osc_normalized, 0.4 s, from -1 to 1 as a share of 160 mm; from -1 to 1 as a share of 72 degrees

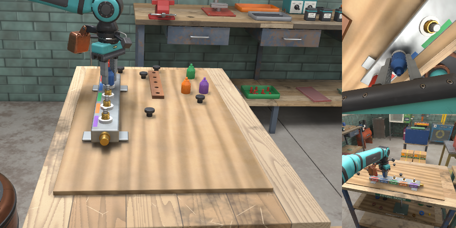R 660 -24 86, 0 0 -100, -54 -84 0, 31. Camera 789 -1309 525, 5 92 -40, 100 -4 5

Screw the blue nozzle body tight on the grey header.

[-0.001, 0.004, -0.001, -0.003, 0.001, -0.305, 0.54]
